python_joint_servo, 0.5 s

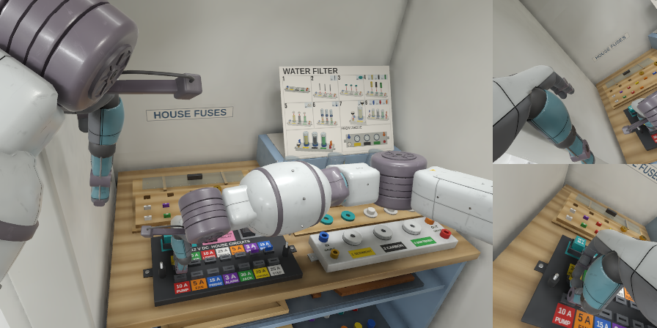R joints 99 7 -89 97 40 -93 104, 677 226 31, -4 13 -99, 97 -24 -7, 0, tips 24 46 135, 28 63 133, 9 55 79. L joints 79 72 -14 134 68 -95 38, 574 359 410, 25 9 -96, -97 9 -24, 119, tips 22 14 152, 30 -130 154, 6 -130 154. Torso joints 453. Base. Camera 132 362 650, 75 -41 -52, -43 -90 7
right.servo_j([1.734, 0.126, -1.551, 1.687, 0.701, -1.616, 1.824])
right.gripper.move(0.000)
right.move_thumb(0.024, 0.046, 0.135)
right.move_index(0.028, 0.063, 0.133)
right.move_middle(0.009, 0.055, 0.079)
left.servo_j([1.375, 1.250, -0.241, 2.336, 1.185, -1.657, 0.666])
left.gripper.move(0.119)
left.move_thumb(0.022, 0.014, 0.152)
left.move_index(0.030, -0.130, 0.154)
left.move_middle(0.006, -0.130, 0.154)
torso.move(0.453)
base.move(0.000, 0.000, 0.000)

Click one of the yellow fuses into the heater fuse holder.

right.servo_j([1.726, 0.124, -1.557, 1.678, 0.693, -1.609, 1.823])
right.move_thumb(0.028, 0.062, 0.125)
right.move_index(0.030, 0.053, 0.129)
left.servo_j([1.375, 1.249, -0.243, 2.333, 1.183, -1.656, 0.664])
